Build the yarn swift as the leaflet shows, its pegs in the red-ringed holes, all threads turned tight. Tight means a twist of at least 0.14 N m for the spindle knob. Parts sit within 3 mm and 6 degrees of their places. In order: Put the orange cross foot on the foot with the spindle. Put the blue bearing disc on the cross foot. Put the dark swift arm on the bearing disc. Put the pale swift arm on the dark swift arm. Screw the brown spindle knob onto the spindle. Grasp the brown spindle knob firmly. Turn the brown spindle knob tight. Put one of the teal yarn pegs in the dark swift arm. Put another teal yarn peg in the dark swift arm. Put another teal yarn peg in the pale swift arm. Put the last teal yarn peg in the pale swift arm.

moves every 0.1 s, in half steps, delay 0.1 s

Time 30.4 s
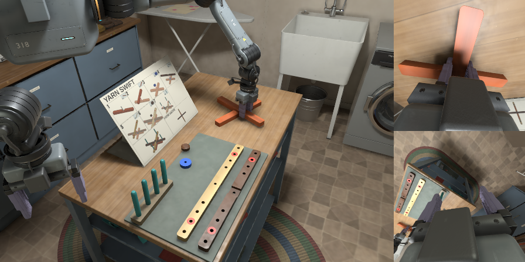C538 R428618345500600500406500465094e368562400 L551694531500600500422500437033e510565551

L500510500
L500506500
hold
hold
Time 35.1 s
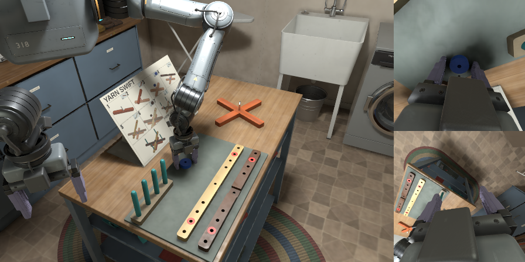C538 R428618345500600500406500465094e368562400 L485694452500600500409500460062e516577500

L500498500500500500460
L500500500500500500460
hold
hold
L500500500500500500460
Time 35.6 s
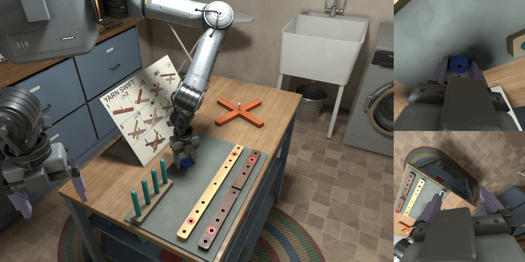C538 R428618345500600500406500465094e368562400 L485694452500600500409500460047e516577500

L500500500500500500490
L500500500500500500490
L500500500500500500490
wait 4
L500476500
L504452504
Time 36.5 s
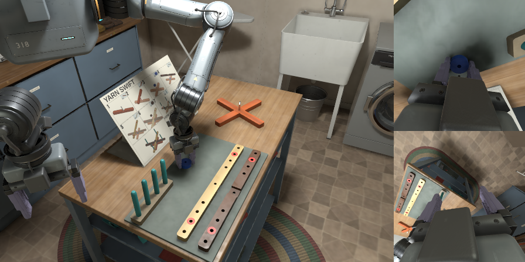C538 R428618345500600500406500465094e368562400 L485694453500600500409500460043e516577500

L517432521
L527424542
L542432563
L553452578
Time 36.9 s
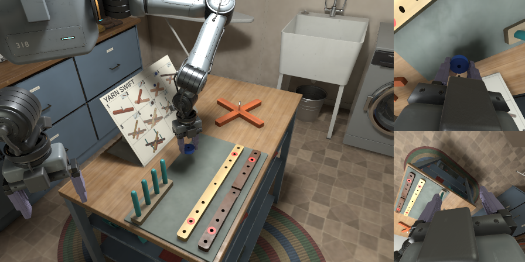C538 R428618345500600500406500465094e368562400 L490679459500600500408500460043e518570511

L559470586
L560480590
L562490592
L562496590e460488598
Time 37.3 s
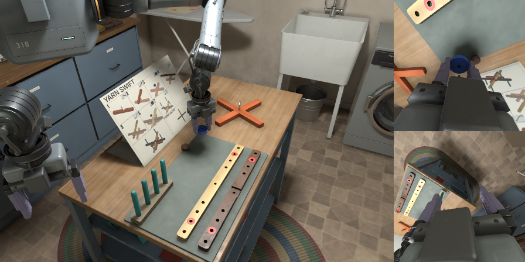C538 R428618345500600500406500465094e368562400 L503672478500600500409500460043e515564537

L562498590e458492590
L560500590e461486576
L562502592e462484564
L562500592
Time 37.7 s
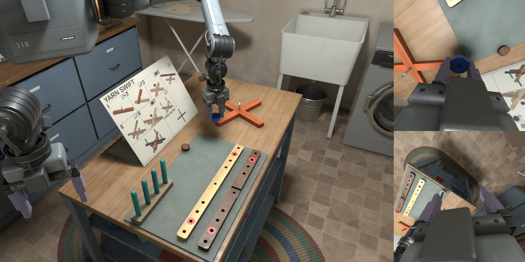C538 R428618345500600500406500465094e368562400 L517672498500600500408500460043e507561556

L562500590
L562502590
L562504590e476492529
L562506590e481496523
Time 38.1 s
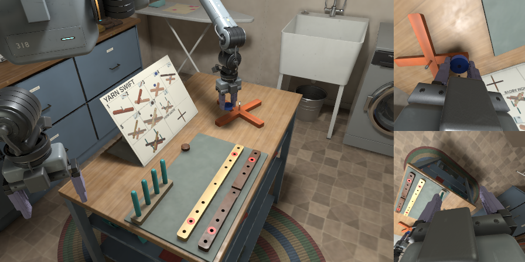C538 R428618345500600500406500465094e368562400 L531672518500600500408500460043e500558566

L559510586e489494513
L553514578e498500502
L538520557
L522522531
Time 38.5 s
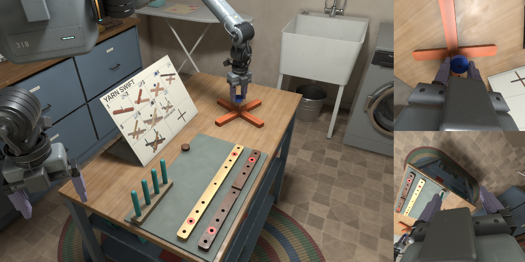C538 R428618345500600500406500465094e368562400 L543675536500600500409500460043e497557569

L509514513
hold
hold
hold
hold
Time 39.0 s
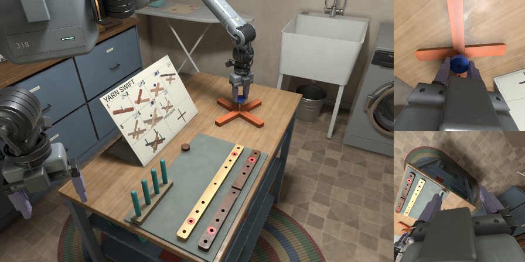C538 R428618345500600500406500465094e368562400 L545677539500600500409500460043e498558568

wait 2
L500502500
L500506500
L500508500
L500510500
L500510500
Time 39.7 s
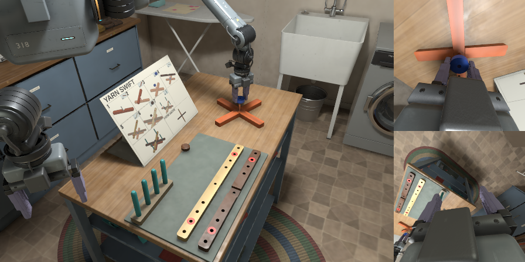C538 R428618345500600500406500465094e368562400 L545679539500600500408500460043e499558568

L500510500
L502510498
L500510498
L500510500
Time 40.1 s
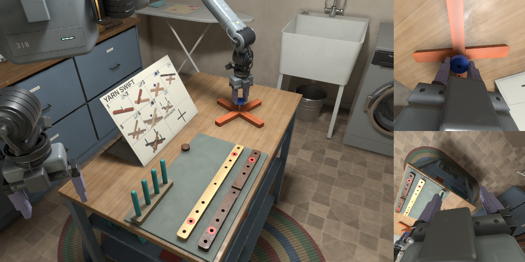C538 R428618345500600500406500465094e368562400 L545681539500600500409500460043e500559566

L500510502
L500510500
L500510500
L500510500
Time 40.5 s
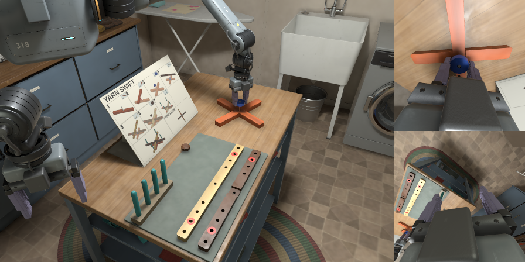C538 R428618345500600500406500465094e368562400 L545683539500600500409500460043e500560565

L500510500
L500510500
L500510500
L500510500
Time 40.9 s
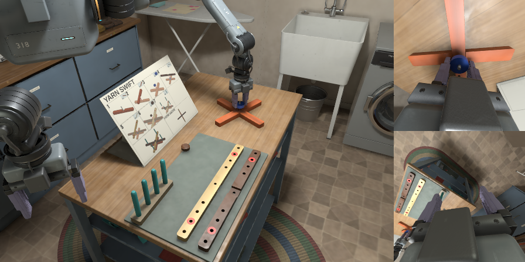C538 R428618345500600500406500465094e368562400 L545686539500600500409500460043e502561564

L500510500
L500510500
L500510500
L500510500
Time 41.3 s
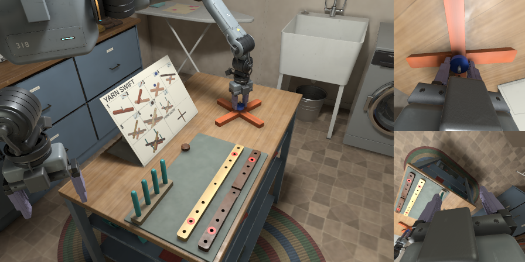C538 R428618345500600500406500465094e368562400 L545688538500600500408500460043e503561563

L500510500
L500510500
L500510500e513498487
L500508500e513496487
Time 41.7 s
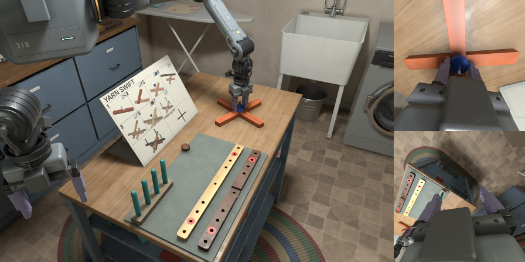C538 R428618345500600500406500465094e368562400 L545690539500600500409500460043e504562561

L500504500
hold
hold
L500502500500500500514
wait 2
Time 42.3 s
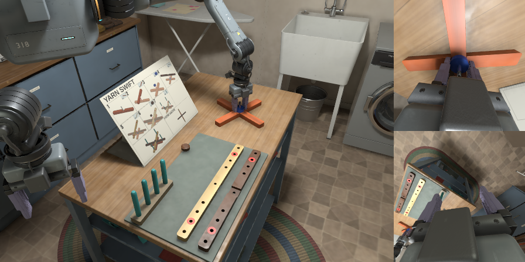C538 R428618345500600500406500465094e368562400 L545691538500600500409500460043e505561559

hold
hold
hold
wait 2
L498478498
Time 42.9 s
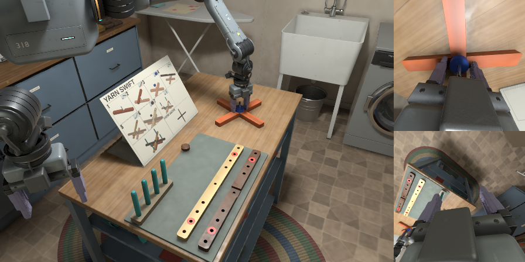C538 R428618345500600500406500465094e368562400 L545691538500600500409500460057e505561559

L497456490500500500495
L493454459500504500500
L489466421500510502500
L484478399500516502500
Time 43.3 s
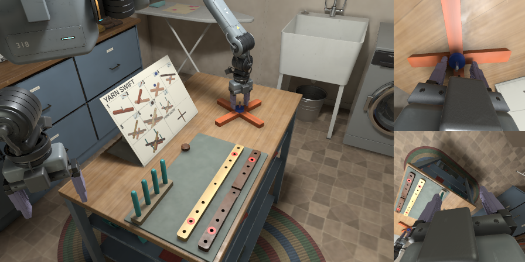C538 R428618345500600500406500465094e368562400 L545684535500600500408500461057e503559563

L483486395500520500500
L483494395500524500500
L483498393500524500500
L481498391500524500500
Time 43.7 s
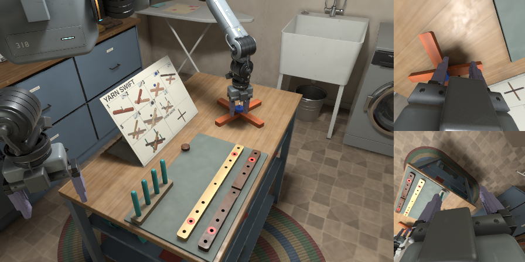C538 R428618345500600500406500465094e368562400 L541681512500600500403500475052e508560555

L483500393500524500500
L483500395500524500500
L483500393500524500500
L483500393500524500500
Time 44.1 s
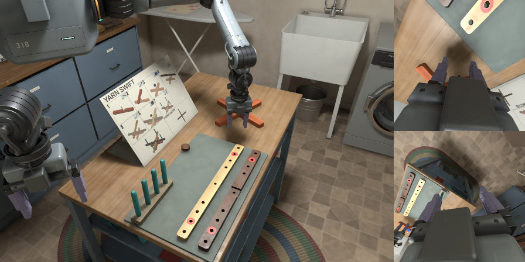C538 R428618345500600500406500465094e368562400 L536680488500600500400500493052e514564541

L483500393500524500500
L483500393500524500500e516510409
L483500393498524502500
L485498393498524500500
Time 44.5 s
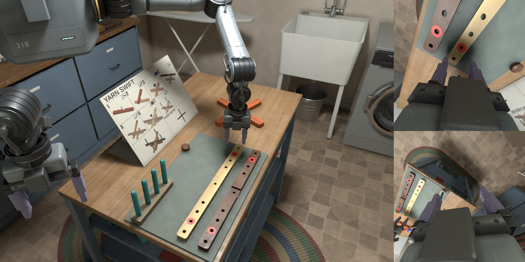C538 R428618345500600500406500465094e368562400 L532681464500600501401500512052e518567522

L481502397500524500500
L481502395500524500500
L483502395500524500500
L483504393500524500500
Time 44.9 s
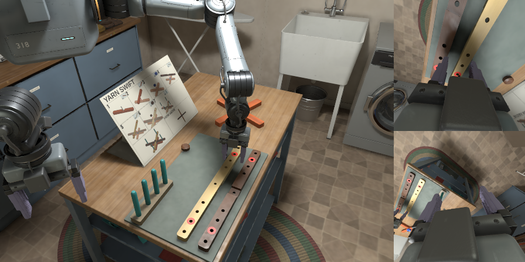C538 R428618345500600500406500465094e368562400 L528681441500600500405500530052e518570501

L483506395500522500500e469508396
L484510401500518500500
L488514409500512498500
L488522435
